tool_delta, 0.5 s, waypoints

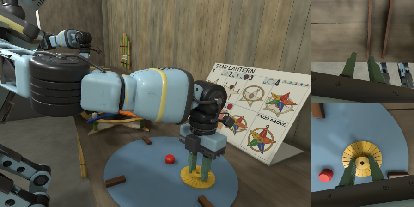R 124 322 424, 0 100 -1, 62 -1 -79, 30. L -424 181 1169, -1 100 0, 25 0 -97, 28. Base. Camera 338, 1 30 95, 100 -3 0

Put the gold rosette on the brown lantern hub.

R502460464500500496470 L500500500 B500500500
